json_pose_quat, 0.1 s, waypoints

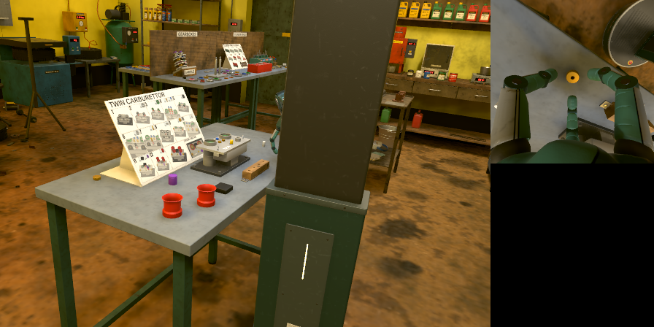R 527 241 41, 0 0 -100, -100 10 0, 56, tips 0 -36 152, 32 18 152, -32 18 153. Base. Camera -991 -108 545, 89 30 -35, 35 -93 7
{"arm": {"position": [0.527, 0.241, 0.041], "rotation": [0.000, -0.671, 0.741, -0.001], "gripper": 0.056, "thumb": [0.000, -0.036, 0.152], "index": [0.032, 0.018, 0.152], "middle": [-0.032, 0.018, 0.153]}, "base": [0.000, 0.000, 0.000]}

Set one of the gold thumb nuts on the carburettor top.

{"arm": {"position": [0.528, 0.241, 0.035], "rotation": [0.002, -0.669, 0.743, 0.002], "gripper": 0.050, "thumb": [0.000, -0.032, 0.152], "index": [0.028, 0.016, 0.152], "middle": [-0.028, 0.015, 0.153]}, "base": [0.000, 0.000, 0.001]}
